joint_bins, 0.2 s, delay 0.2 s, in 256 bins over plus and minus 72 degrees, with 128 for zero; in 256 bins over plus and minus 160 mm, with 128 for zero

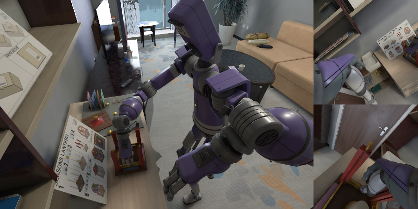R joints 72 2 -71 63 76 -59 -37, 469 153 89, 1 0 -100, 5 100 0, 14, tips 15 32 125, 23 61 126, 6 61 126, -10 40 66. L joints 86 107 -39 103 103 -86 2, 300 500 462, 0 0 -100, -100 0 0, 96, tips 15 12 123, 21 -106 124, 4 -106 125, -13 -107 122. Torso joints 519. Base. Camera 414 689 893, -15 -76 -63, -97 23 -4

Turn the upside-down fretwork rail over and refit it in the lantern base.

132 131 130 137 127 123 138 36 128 128 128 128 128 128 128 128 128 128 128 128 128 128 128 128 128 128 128 255 128 128 128 128 128 128 128 128 128 128 128 128 128 128 128 128
